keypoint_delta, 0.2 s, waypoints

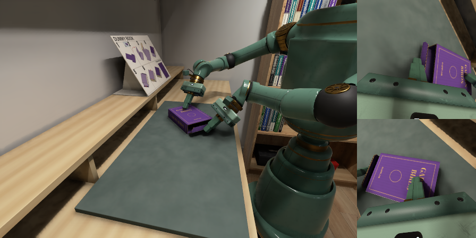R 31 309 765, -41 76 -51, -79 0 62, 0. L 112 339 596, -69 72 -7, -43 -34 84, 0. Base. Camera 384, 0 44 90, 100 1 0

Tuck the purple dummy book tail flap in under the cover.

R499507500503502501503502501 L495500507500499501500499501 B500500500
